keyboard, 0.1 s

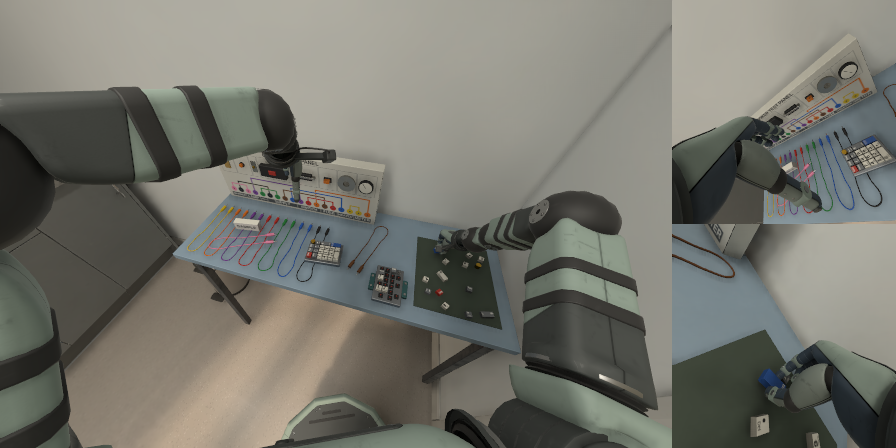R 376 655 484, -1 100 1, 7 -1 100, 6, tips 13 25 104, 13 50 106, 6 37 60, -9 34 54. L -94 325 428, 0 100 0, 13 0 -99, 81, tips 13 10 103, 18 -89 104, 3 -89 105, -11 -90 102. Base. Camera 685, 0 73 68, 100 0 0

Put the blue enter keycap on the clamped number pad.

R> a2 r8 s2 q1 x6 middle 0 0 -1
